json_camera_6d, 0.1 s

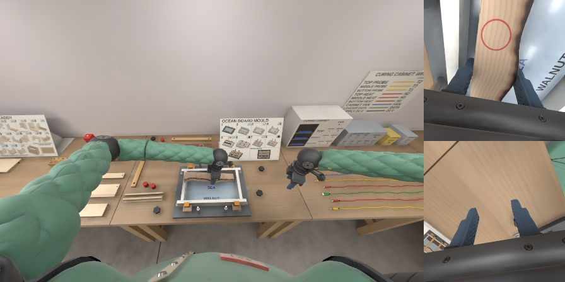R 410 218 746, 0 69 72, -36 68 -65, 51. L 5 224 855, -15 69 71, 3 72 -69, 58. Base. Head 0 46. Camera 831, 0 -69 -72
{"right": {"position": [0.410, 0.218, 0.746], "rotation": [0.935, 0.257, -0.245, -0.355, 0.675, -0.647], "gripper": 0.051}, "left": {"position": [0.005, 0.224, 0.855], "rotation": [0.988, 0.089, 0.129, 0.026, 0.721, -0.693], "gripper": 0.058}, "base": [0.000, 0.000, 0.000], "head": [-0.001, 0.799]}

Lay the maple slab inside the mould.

{"right": {"position": [0.410, 0.218, 0.745], "rotation": [0.935, 0.256, -0.246, -0.355, 0.675, -0.646], "gripper": 0.051}, "left": {"position": [0.012, 0.222, 0.852], "rotation": [0.988, 0.095, 0.123, 0.017, 0.720, -0.694], "gripper": 0.048}, "base": [0.000, 0.000, 0.000], "head": [0.000, 0.796]}
